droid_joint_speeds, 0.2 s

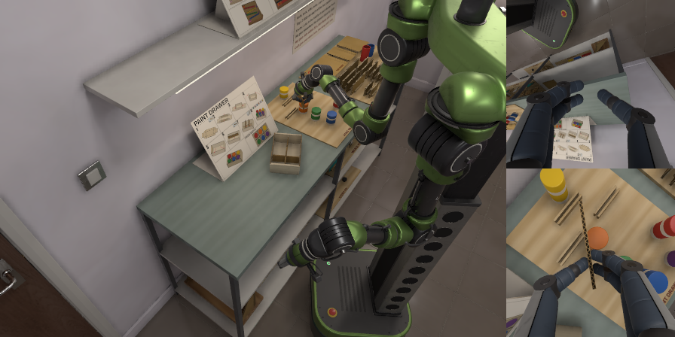R joints 58 -1 108 25 -74 102, 343 -622 981, -2 -44 -90, -98 -17 11, 0, tips 0 -9 145, 12 7 147, -12 8 146. L joints 29 -14 138 16 -85 -166, 395 300 1076, 15 -35 -93, 86 50 -5, 20, tips 0 19 145, 12 -18 147, -12 -18 147. Torso joints 759. Base. Camera 458 840 2062, 6 -67 -74, -100 -7 -2

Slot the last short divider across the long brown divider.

[-0.10, -0.32, 0.34, 0.44, -0.52, -0.86, 1.00, 0.000, 0.000, 0.000, 0.000, 0.000, 0.000, 0.000, 0.000, 0.000, 0.00, 0.00, 0.00, 0.00, 0.00, 0.00, 0.84, 0.000, 0.000, 0.000, 0.000, 0.000, 0.000, 0.000, 0.000, 0.000, 0.000, 0.000, 0.000, 0.00]
